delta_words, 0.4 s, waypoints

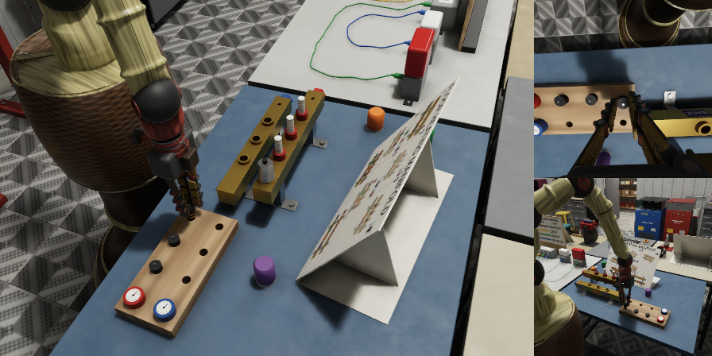R -229 784 670, 0 100 0, 40 0 92, 22. Base. Camera 859, -6 73 68, 100 8 0

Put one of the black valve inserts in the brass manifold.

R right 81 up 57 away 120 ccw 1 close 22
